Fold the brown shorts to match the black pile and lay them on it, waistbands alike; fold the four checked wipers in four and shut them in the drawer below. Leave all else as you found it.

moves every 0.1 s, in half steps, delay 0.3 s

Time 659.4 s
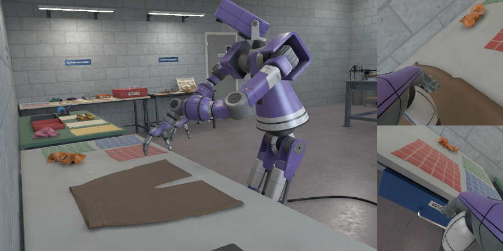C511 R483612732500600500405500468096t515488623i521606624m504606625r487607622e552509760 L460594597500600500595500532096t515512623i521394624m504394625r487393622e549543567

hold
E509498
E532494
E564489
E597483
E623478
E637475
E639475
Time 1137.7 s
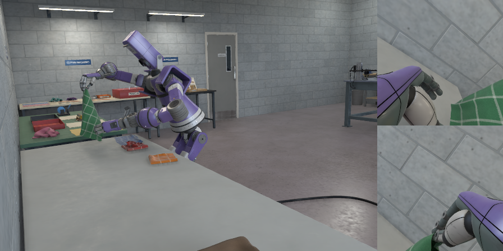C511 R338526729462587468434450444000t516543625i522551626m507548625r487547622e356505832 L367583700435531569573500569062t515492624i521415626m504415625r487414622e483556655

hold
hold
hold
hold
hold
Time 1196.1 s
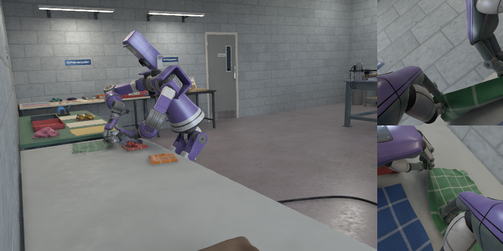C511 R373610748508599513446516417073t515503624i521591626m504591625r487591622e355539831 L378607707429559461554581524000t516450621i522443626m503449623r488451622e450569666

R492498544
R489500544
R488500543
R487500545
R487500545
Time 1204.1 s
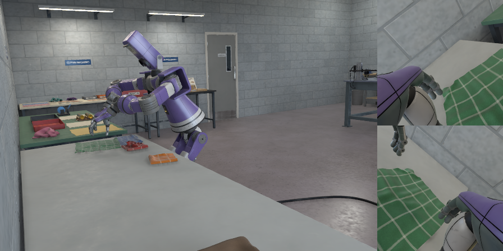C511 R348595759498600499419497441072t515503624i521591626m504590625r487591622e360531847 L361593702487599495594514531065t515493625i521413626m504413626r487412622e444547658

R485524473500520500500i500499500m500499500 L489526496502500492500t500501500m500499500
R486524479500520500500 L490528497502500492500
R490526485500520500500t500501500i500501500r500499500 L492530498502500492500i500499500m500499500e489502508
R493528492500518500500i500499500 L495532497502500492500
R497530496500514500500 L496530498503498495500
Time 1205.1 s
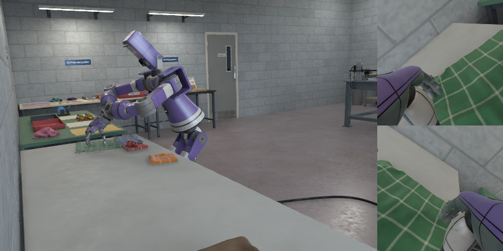C511 R342608749499600500405499468069t515505624i521589625m504589625r487589622e354539830 L357608700499600500595501532068t515494625i521412626m504412626r487411622e440552661

hold
hold
L500500500
hold
R500504500 L500504500
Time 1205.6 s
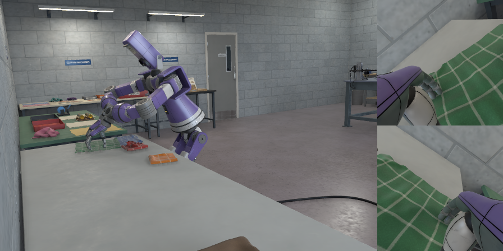C511 R342612749499600499405499469069t515505624i521589625m504589625r487589622e355541829 L357612700499600500595501532068t515494625i521412626m504412626r487411622e440553662

R500506500 L500506500
R500508500 L500506500
R500508500 L500506500
R500508500 L500508500
R500508500 L500510500
Rt501501500 Lm501499500
Lt501500500
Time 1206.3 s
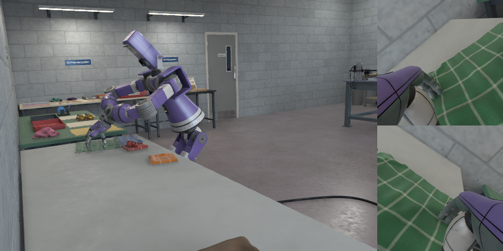C511 R342613749499600499405499469069t515504624i521589625m504589625r487589622e355542829 L357613700499600500595501532068t515495625i521412626m504412626r487411622e440554662

Lm501499500
hold
Li500500499m500499500
hold
Rt501504501i500498500m500497501r500497500 Lt501497500m500502500r500503500
Rt501508500i500497500m500498500r500494500 Lt501495500i500503500r500505500
Rt501518500i500492500m500495500 Lt501482499i499510500m500505500r500506500
Rt502527497i499487499m500493499 Lt502471496i499516499m500509499
Rt502530495i499484498m500490499r500496500 L501508498t502468495i499517498m500511499r500504500
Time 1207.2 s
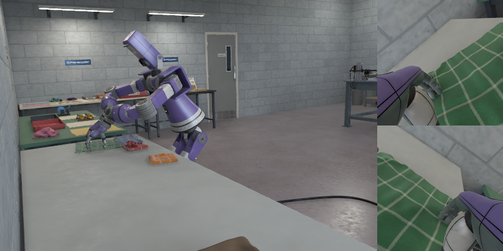C511 R342613749499600499405499469067t515505624i521587625m504588625r487586622e355542829 L357613700499600500595501532067t515495624i521413625m504412625r487414622e440554662

Ri500487498m500489499r500492500 Lt502480496i500513498m500511499r500508500
R502506501t500507499r500491500 Lt500495499i500507499m500508500r500509500
Rt499495502i500500501m500497501r500495500 Lt499506502i500500501m500503501r500505500
Rt499484504i500507502m500503502r500501500 Lt499516504i500492502m500496502r500498500
Rt499479503i500511501m500506501r500505500 Lt499521504i501488502m500493502r500494500
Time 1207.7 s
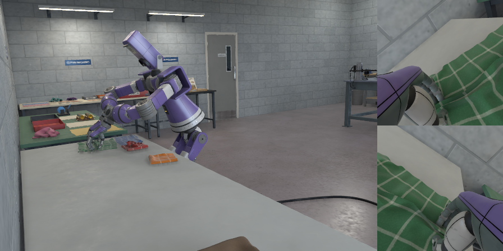C511 R341614749499600499405499469019t516538620i521568623m504574624r487576622e355542829 L357614700499600500595501532017t517462620i520433623m504427623r487424622e440554662

Rt499482502i500510501m500506501 L500506500i501488501m500493501
Rt499485501i500508500 Lt500513501i501491500m500494500
Rt500488501i500502501m500503501 Lt500511500i500496500m500496500
Rt500490500 Lt500510500i499500500
Rt500499500i500497500m500498500r500497500 Lt500502501i500503501m500501501r500503500
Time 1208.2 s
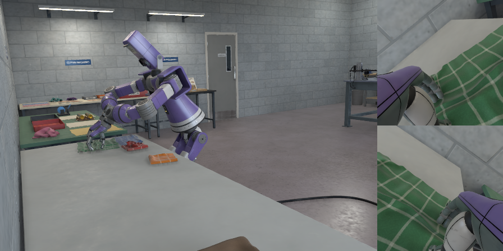C511 R342613749499600499405499469047t515518624i521580625m504579625r487579622e355542829 L357613701499600500595501532045t515481624i521420625m504421625r487420622e440554662

Rt501507500m500499500r500495500 Lt501494500i500503500m500501500r500504500
Rt502521498i500491499m500495499 Lt502480498i500509499m500504500
Rt503533493i500485497m500492498 Lt503468492i499515497m500508498
Rt503536489i500482496m500489498r500497500 Lt503465489i499519496m500511498r500503500
Rt502525491i500484496m500489498r500494500 Lt502476491i500516496m500511498r500506500
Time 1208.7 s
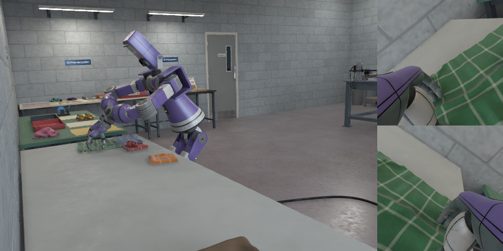C511 R342613749499600499405499468044t515518624i521576625m504577625r487575622e355542829 L357613701499600500595501532043t515481624i521423625m504421625r487424622e440554662

R502504501i500489497m500491499r500492500 L503506499i500512497m500509499r500508500
R502506501t501507499i500490498m500493500r500492500 L503506499499500502500t501492498i500510498m500508500r500508500
R500506500499500502500t501508498i499489498m500494500r500494500 Li500511498m500506500r500506500
R500508500t500509497i499488497m500494499r500495500 L500508500t501490496i500512496m500506499r500505500
Rt501512495i499486495m501492498r500495500 L500510500t501488495i500514495m500507498r500505500
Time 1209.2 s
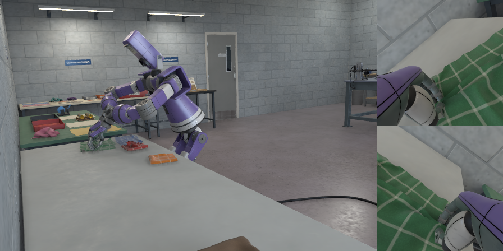C511 R342614749499600499405499469000t518548617i521562623m504564623r487567622e355542829 L357614701498600500595502532000t517451617i521438623m504436623r487432622e441554662

Ri500485495m501492498 Lt501487494i499515495m500507498
Rt501513494i500484495 Lt501486494
R501508503500500500500t501515493i500483494m500492497r500498500 L501510498500500500500i499516495m500507498r500502500
Ri500483494m500491497 L501510498t501485493i500517494m501508498
Rt501516492i500482493r500498500 L501510498498500499500t501484492m501508497r500502500
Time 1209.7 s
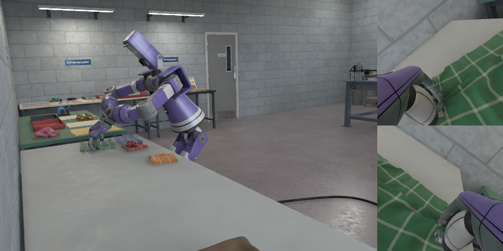C511 R342613749497600498405497468000t517548618i520562624m504562624r487560622e355542829 L357614701497600499595503532000t517451618i520438624m504438624r487439622e441554662

R499510502502500501500m501490496 L501510498498500499500i499518493
Lm500508497
R502508501r500499500 Lr500501500
Lt502483492
Li500519493
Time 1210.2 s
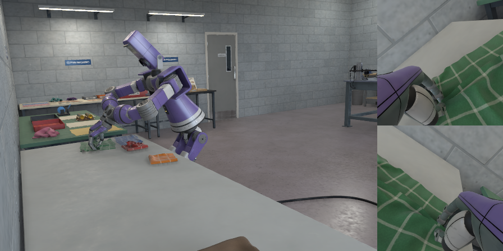C511 R342613749496600498405495468000t518548618i522562625m505561625r487558622e355543829 L357613701495600499595505532000t517451618i520438625m504439624r487442622e441555662

Lm501508497
Lt502483491m501509497r500501500
Rt501517492 L501510498i500520492m500509496
hold
Ri498481493
Rm500490496
Rr500499500
R499504502t501517491i499480492 L503504499
R499494502m500489496 L503496499500498500500
R497480501499500502500 L501482498i500521492
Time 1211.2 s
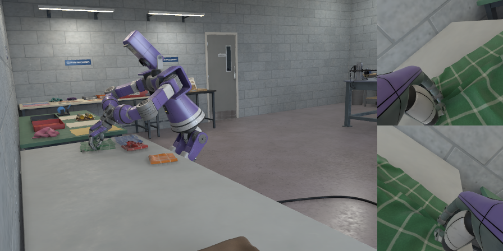C511 R342613749496600498405495468000t518548619i521563625m504561625r487557622e355543829 L357613701495600499595505532000t517450619i520437625m503440624r487443622e441555662

R496466498498498504500r500499500 L498464499499498502500t502482491
R495456497498498504500t502518491i500479492 L498454499498498504500r500501500
R490450497500498504500 L498450499497498505500m501508497
R489448496500496504500m501489495e496472507 L496448498497498505500t502482490i500522492
R488448493497496505500t501519490r500499500e496470507 L494448494497496505500r500501500
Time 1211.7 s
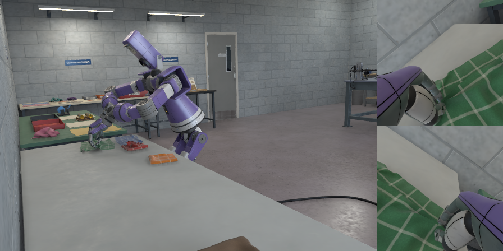C511 R341607749494600497406494467000t517548619i520563625m504560625r487556622e355540831 L357607700494600498594506533000t518450619i520437625m503441624r487443622e441553661

R486448492497496505500i499478492 L492448493497494505500i500523491m501509496
R481448492499494506500 L489446494499494506500t502481489e491474495
R480448491499494506500 L488448493499496506500r500501500e490474497
R477452488497494505500i500478491m500489495 L486454492497496505500e489478499
R475458487496496507500r500499500 L484460491497494505500
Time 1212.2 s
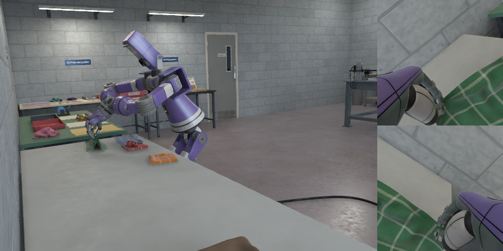C511 R337592747489599496408488464000t517548619i520563626m504560625r487555622e354533832 L355592699488599495592513537000t517450619i519437626m504442624r487445622e440547660

R473466487496496507500 L481464489497494505500
R469470485496496507500t502520490 L480470487497494505500
R468474483497496505500 L477474488496496507500
R465474481496494507500i500477491m501488495 L474474486496496507500
R461476479496494507500t502520489e498490492 L470476484496496507500
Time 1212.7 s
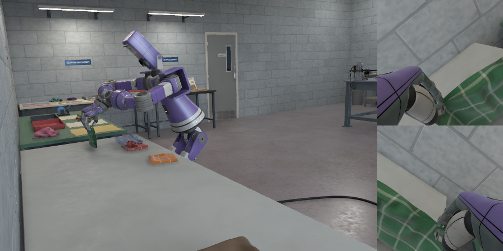C511 R330582744483598492410482460000t517548620i520563626m503560626r487554622e354529833 L350582696484598492589518541000t517450619i518437626m504442624r487446622e437543660

R457478479496496507500e496488486 L467478482496496507500
R453482477496496507500r500499500e496490486 L465482481496496507500
R453486477496496507500t500521489 L463486480496494507500
R455486478496496507500i497477491 L464488478496494507500
R460492481497496505500m501493497 L467492482497496505500
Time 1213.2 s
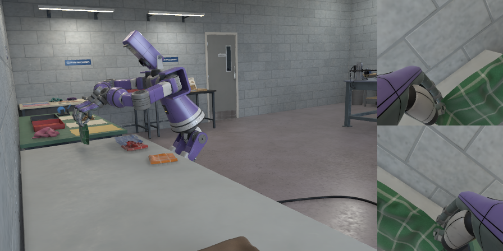C511 R318575738478597488413475457000t520549620i523562626m503555624r487554622e353526830 L342575692478597488587525543000t517450619i518437626m504442624r487446622e434541661

R468496483497496505500r500499500 L474494486497498505500
R477498488t499521488m501494497 L483498489
Rm501493497
hold
hold
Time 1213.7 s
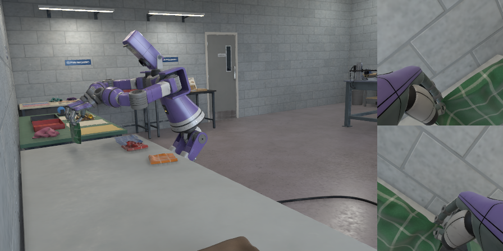C511 R308573732474596486416470454000t520550620i527561626m504553624r487552622e352527826 L334573687474595485584530546000t517450619i518437626m504442624r487446622e430540664

Ri493477490r500499500 L500500500
hold
hold
Ri500475490
hold
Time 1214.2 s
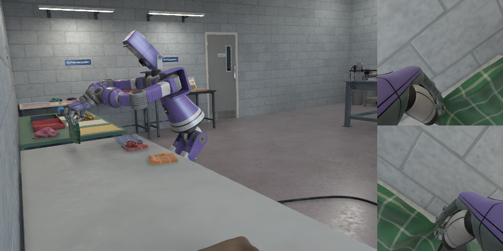C511 R308573732474595485416470455000t518550620i520563626m504553624r487551622e352527826 L333573687474595485584530545000t517450619i518437626m504442624r487446622e430540664

hold
Ri490480491m500493496
Rt500521488i489481492
Ri492479491
Ri497476490
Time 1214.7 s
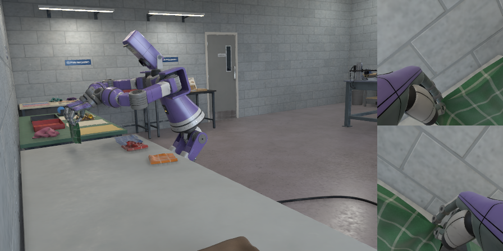C511 R308573732474595485416470455000t518551620i527559626m504553624r487551622e352527826 L333573687474595485584530545000t517450619i518437626m504442624r487446622e430540664

hold
hold
hold
hold
hold
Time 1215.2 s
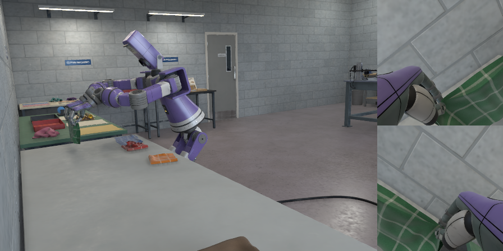C511 R308573732474595485416470455000t517551620i517563627m503553624r487551622e352527826 L333573687474595485584530545000t517450619i518437626m504442624r487446622e430540664

hold
hold
hold
hold
hold
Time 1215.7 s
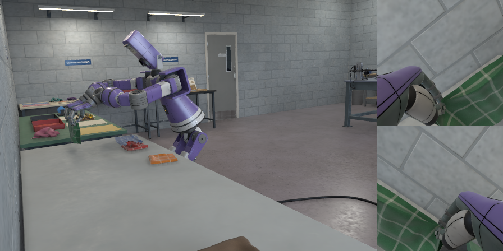C511 R308573732474595485416470455000t517551620i517563627m503553624r487551622e352527826 L333573687474595485584530545000t517450619i518437626m504442624r487446622e430540664

hold
hold
hold
hold
hold
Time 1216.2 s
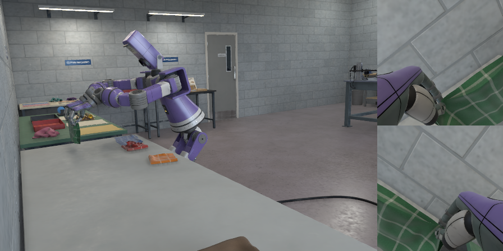C511 R308573732474595485416470455000t517551620i517563627m503553624r487551622e352527826 L333573687474595485584530545000t517450619i518437626m504442624r487446622e430540664

hold
hold
hold
hold
hold
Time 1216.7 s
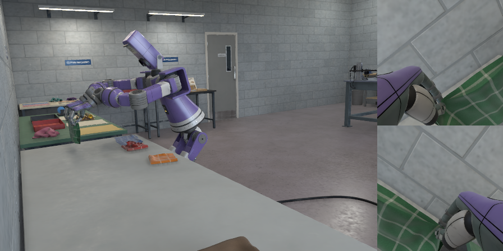C511 R308573732474595485416470455000t517551620i517563627m503553624r487551622e352527826 L333573687474595485584530545000t517450619i518437626m504442624r487446622e430540664

hold
hold
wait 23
R502508501499500502500 L502508501501500503500e501498498
R504518502498500504500 L501516503500500504500
R505526503497500505500 L505524503497500505500
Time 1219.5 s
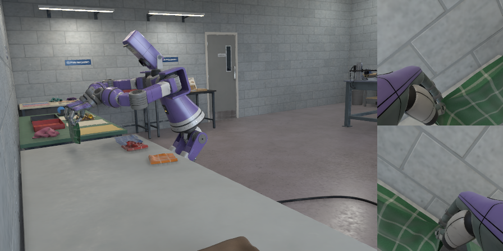C511 R308573732474595485416470455000t517551620i517563627m503553624r487551622e352527826 L333573687474595485584530545000t517450619i518437626m504442624r487446622e430540664

R508530507496500507500 L509528505496500507500
R513532509495500509500e504520509 L512532507495500509500
R515530510495500509500e505518512 L515530510497500510500
R519526511495500509500e506520515 L519526511497500510500
R525524513494500511500e507522517 L525524513494500511500
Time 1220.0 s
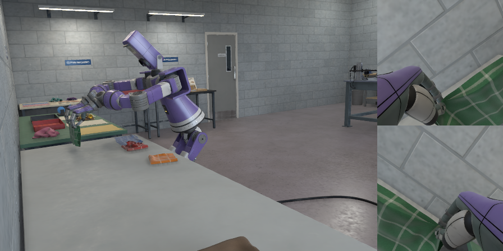C511 R310579733469594483418465455000t517551620i517563627m503553624r487551622e353531828 L335579688469594483582535545000t517450619i518437626m504442624r487446622e433544663

R530522516494500511500 L528522515494500511500
R532520517494500511500 L532520517494500511500
R532520517494500511500 L533520518494498511500
R532520517495500509500 L532520517495498509500e513518500
R532522517494500511500 L530522516494500511500e513516500
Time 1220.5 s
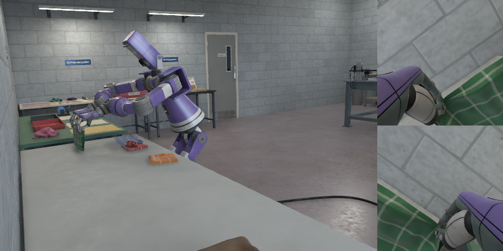C511 R316585737461589478421455457000t517551620i517563627m503553624r487551622e355537833 L341585691460589479578545543000t518450619i518437626m504442624r487446622e438551662

R530522516495500513500 L530522516492500511500
R530524516495500513500 L530522516492500511500
R530522516493500512500 L530522516493500512500
R530522516493500512500 L530522516493500512500
R530522516493500512500e510520508 L529522518493500512500
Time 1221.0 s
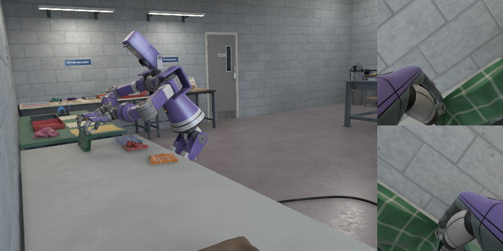C511 R324591741451583474427445460000t517551620i517563627m503553624r487551622e358544837 L349591696451583473573555540000t518450619i518437626m504442624r487446622e442557663

R530522516493500512500 L529522518493500512500
R528520515493500512500 L530522516493500512500
R530524516493500512500 L530522516493500512500
R530524516493500512500t502520489 L530524516493500512500e510522510
R530524516493500512500 L529524518492500514500e508520511
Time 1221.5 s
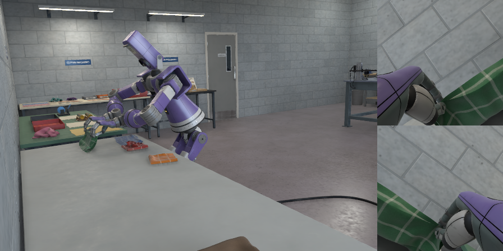C511 R332596746442575469434434464000t517551619i517563627m503553624r487551622e361551839 L357596700442575469566566536000t518450619i518437626m504442624r487446622e447564665

R530522516492500514500 L528522515492500514500
R533522516492500514500i502473489 L530520516493500512500
R533518516493500512500 L532520517493500512500
R530514516494500511500e509516500 L532516517494500511500
R531514519495500509500m501493497r500499500e509516500 L532514517495500509500
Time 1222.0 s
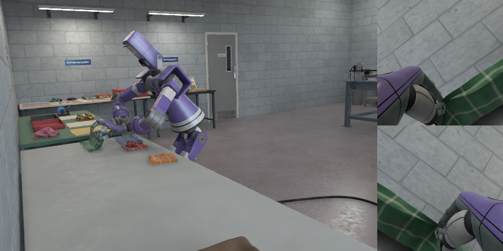C511 R340602750433565464443424469000t517551620i518564627m503553624r487551622e365559840 L365602704433565464557576531000t518450619i518437626m504442624r487446622e451571668

R529512518495500509500i492476490e511516501 L530512516495498509500
R528510515496500507500t500520489 L528510515496498507500
R522508510497500505500 L521506512497500505500
R517506507498500504500t499521488 L516504509498500504500
R509502505 L509502505
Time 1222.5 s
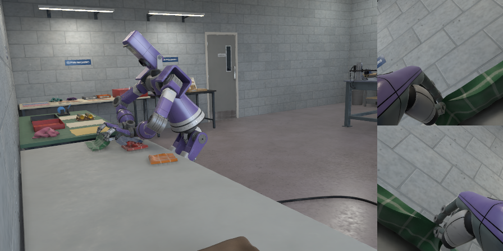C511 R348605755428557461450418473000t520551620i529561627m505551624r487550622e368563841 L373605709428557461549582528000t518450619i518437626m504442624r487446622e454576671

hold
hold
hold
hold
hold
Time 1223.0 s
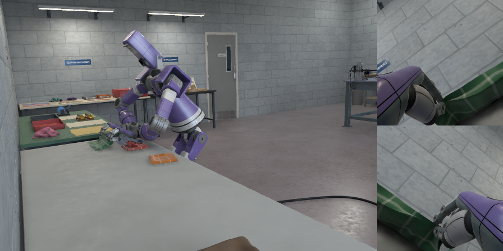C511 R351606756426555460452416474000t520551620i529561627m505551624r487550622e369564841 L376606710427555460548584527000t518450619i518437626m504442624r487446622e455577672

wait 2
Rt499519490i491478491m500494497 Lt501484491i502522492m501507497r500499500
Rt497505497i491486494m500501499r500506500 Lt499496498i502514496m501502499r500495500
Rt496485503i494498498m500511501r500513500 Lt497515504i501502499m500494501r500492500
Rt496475504i497505498m500513501r500518501 Lt496523505i500496499m500490501r501492499
Rt496472505i497505499m500517502r500511500 Lt496524504i500494499m500490501r500491500
Lt499513502i500494500m500495500
Rt500495500m500503500r500501499 Lt500504500m500499500
Rt500501500m500499500
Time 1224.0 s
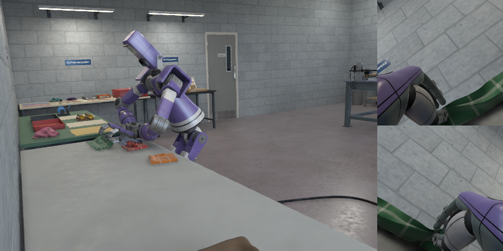C511 R351606756426555460452416474020t515530624i522565625m504565625r487567622e369564841 L376606710427555460548584527021t515470624i521434625m504434625r488436621e455577672

Lt500499500
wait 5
R504500502 L505500503
R514500508 L516500509
R526500514 L526500514i500501500
R535498519499500502500 L536500517497500501500e532520508
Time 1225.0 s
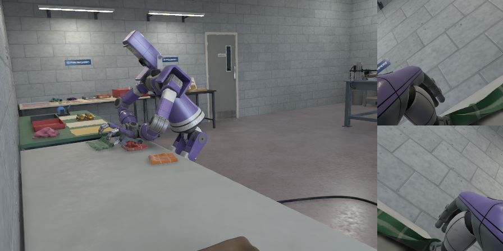C511 R351606756426555460452416474027t515526624i521568625m504567625r487568621e369564841 L376606711427555460548584527026t515474624i521432625m504433625r487432622e455577672

R537496520 L538498518497502501500e543522510
R529496518500498500500 L532496513e534514505
R515490515502494496500t500497500i500503500m500503500r500503500 L519488503502504496500t500503500i500497500m500497500r500497500e524500493
R498476512505488491500 L506478494503512490500
R486462508509482487500t500496500i500504500m500504500r500504500e488432546 L496464486506518485500t500505500i500495500m500495500r500496500
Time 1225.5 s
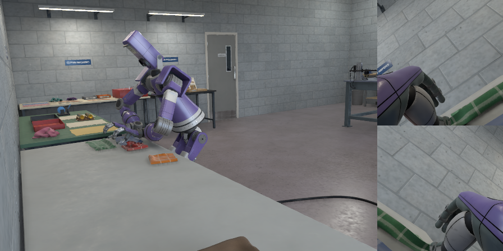C511 R359605761426554460453416474027t515526624i521568625m504567625r487568621e372566844 L385605715426554460548584526026t515474624i521433625m504433625r487432622e462581674

R478452506510480485500t500496500i500503500m500504500r500504500 L494452478507520483500i500496500r500496500
R476450503510480485500i500503500m500504500r500504500 L491450475507520483500t500504500i500496500m500496500r500496500
R475458500512478486500t500496500i500504500m500504500r500504500 L490458476505522482500t500504500i500496500m500497500r500496500
R477470496512478486500m500503500 L490468481505522482500t500504500i500496500m500496500r500496500
R478476495513476489500t500496500i500503500m500503500r500503500 L490476481502524483500t500503500
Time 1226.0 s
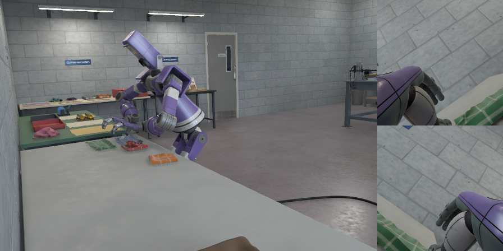C511 R356595763440565454449424460037t515521624i521573625m504573625r487574621e371549857 L384596711429566474562575521037t515479624i521427625m504427625r487426622e468569662

R476480494512476491500t500497500i500503500m500503500r500503500 L489482483501524485500t500504500i500496500m500496500r500497500
R476482494512476491500t500497500i500503500m500503500r500503500 L487482482501524485500
R474484493515476490500t500497500i500503500m500503500r500503500 L487484482501524482500t500504500i500496500m500497500r500496500e518434476
R474486490515476490500t500496500i500503500m500503500r500503500 L487486482501524482500m500498500
R472488489514476492500i500503500m500503500r500503500 L485488482501524482500t500504500i500497500m500497500r500496500
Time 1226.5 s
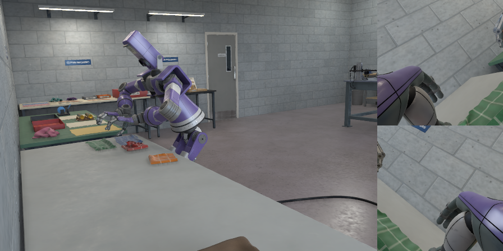C511 R351590761458577452452436440047t515516624i521578626m504578625r487579621e375535867 L382590707437577490576564508049t515485624i521421625m504421625r487421622e474552653

R472490489514476492500t500497500i500503500m500503500r500503500 L484490484500524484500
R473490487513476489500t501497500i500503500m500503500r500503500 L484490484501524485500t500503500i500497500m500497500r500497500
R474492486512476491500t501497500i500503500m500503500r500503500 L484492487501522485500
R476494485511480492500t500497500i500503500r500503500 L486494488500520487500t500502500i500498500m500497500r500498500
R482498488508486493500t500498500 L487498491501516489500m500498500
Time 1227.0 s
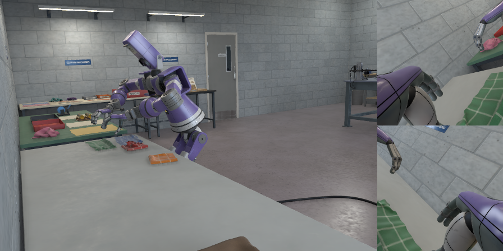C511 R344587758476586455463449422057t515511624i521583626m504583625r487583621e375529867 L378587703449586503585551489058t515490624i521417625m504417625r487416622e477539649

R488498493505490496500m500501500 L492498493501510494500
R494500499
hold
R500500500 L500500500
hold
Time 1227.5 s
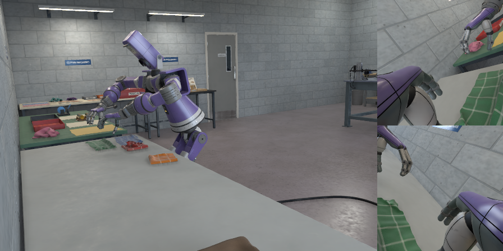C511 R340586756485590458471456415062t515508624i521585626m504585625r487586621e370523862 L376586701457590510587544479062t515491624i521415625m504414625r487414622e476532648

B498500500
B492502500
B483504500
L504498500500500500500 B472506500
B461508500
B453510500
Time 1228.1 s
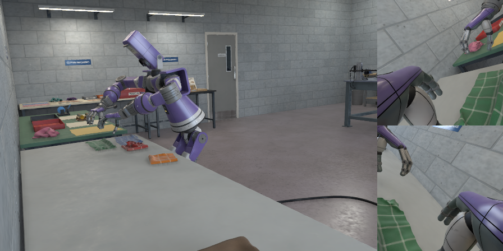C511 R342586756486590458471456415062t515508624i521585626m504585625r487586621e373523863 L377587701457590510587544479062t515491624i521415625m504414625r487414622e479532649

B446512501
B442513501
B438514500
B434514500
B434514501
